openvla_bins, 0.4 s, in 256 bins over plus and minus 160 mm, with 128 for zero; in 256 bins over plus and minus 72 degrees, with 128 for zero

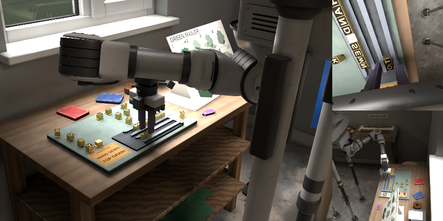R -62 54 1160, -3 90 44, 73 32 -61, 28. Base. Camera 618, 3 -90 -44

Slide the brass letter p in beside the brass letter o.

178 97 190 127 158 143 65 128 128 128
